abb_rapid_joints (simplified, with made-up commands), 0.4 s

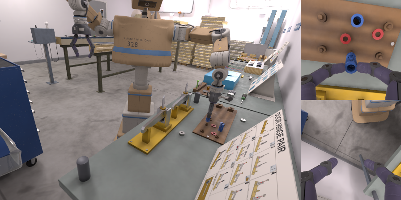R joints 142 36 -124 111 -75 37 74, 357 -291 1147, 0 0 -100, 12 99 0, 50, tips 0 -33 146, 0 33 147. L joints 95 38 -124 67 -62 15 -82, 456 405 890, 0 0 -100, 91 -41 0, 16, tips 0 17 129, 0 -16 130. Torso joints 563. Base. Camera 1216 63 1311, -91 2 -42, -2 100 8
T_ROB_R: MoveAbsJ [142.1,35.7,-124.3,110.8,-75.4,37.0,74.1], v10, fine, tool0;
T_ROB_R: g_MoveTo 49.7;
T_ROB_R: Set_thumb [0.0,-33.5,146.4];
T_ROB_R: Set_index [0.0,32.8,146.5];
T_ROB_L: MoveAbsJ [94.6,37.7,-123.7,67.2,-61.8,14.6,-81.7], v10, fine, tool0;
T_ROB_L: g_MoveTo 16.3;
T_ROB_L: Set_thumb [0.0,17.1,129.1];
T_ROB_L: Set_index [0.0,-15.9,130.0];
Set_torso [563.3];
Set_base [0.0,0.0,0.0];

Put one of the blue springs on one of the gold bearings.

T_ROB_R: Set_thumb [0.0,-34.1,145.6];
T_ROB_R: Set_index [0.0,32.6,146.7];
T_ROB_L: MoveAbsJ [99.9,36.9,-122.2,71.6,-66.7,15.4,-80.7], v150, fine, tool0;
T_ROB_L: g_MoveTo 1.3;
T_ROB_L: Set_thumb [0.0,12.6,126.9];
T_ROB_L: Set_index [0.0,-9.3,127.2];
Set_base [-0.1,0.0,0.0];
